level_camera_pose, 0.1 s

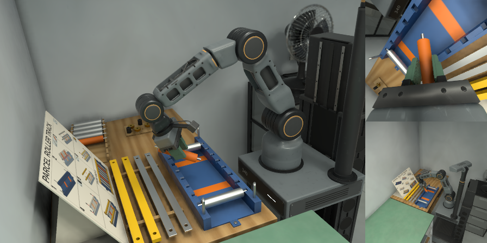R -46 501 864, 40 90 18, -19 27 -95, 27. Base. Camera 616, -3 42 91, 100 8 0
R488625466540590518481527405027 B500500500

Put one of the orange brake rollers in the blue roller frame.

R501627458553582521513516402000
